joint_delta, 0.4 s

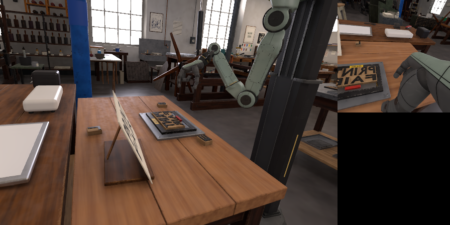R joints 48 2 139 34 -107 6, 438 -178 174, 18 37 -91, 90 -44 0, 47, tips 19 11 149, 19 101 150, 8 52 89, -13 48 79. Torso joints 683. Base. Camera 860 877 403, -28 -90 -34, -96 27 8

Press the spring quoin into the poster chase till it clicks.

done
